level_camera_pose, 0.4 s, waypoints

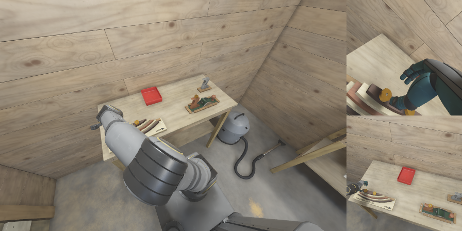R -289 505 372, -6 100 5, -30 -6 95, 40, tips 12 13 105, 18 65 105, 3 66 105. Base. Camera 1553, 0 77 63, 100 0 0
R428626343494600505470494595040t500500500i500500500m500500500 B500500500

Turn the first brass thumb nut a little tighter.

R429621342483598513472483594059t500490500i500511500m500510500
